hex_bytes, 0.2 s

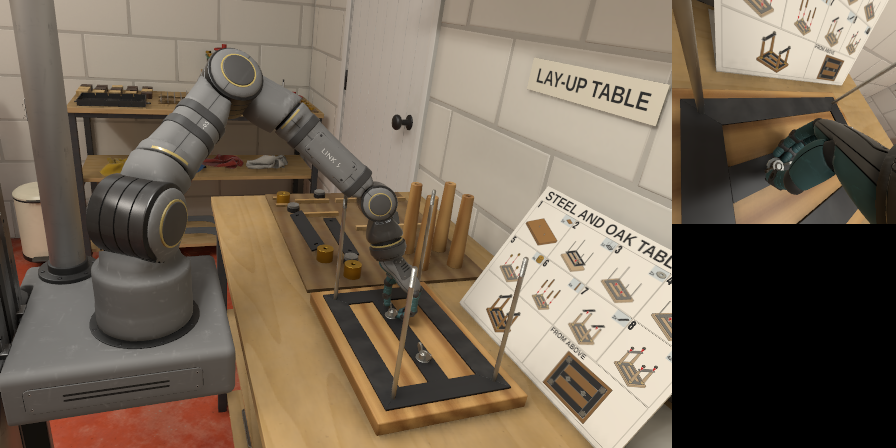R 158 524 826, -16 96 23, 77 27 -58, 18, tips 13 24 104, 20 54 106, 5 54 105. Base. Camera 571, 4 40 92, 100 -9 0

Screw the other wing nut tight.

800800800800800800F7580D810801800800800800800800800800800
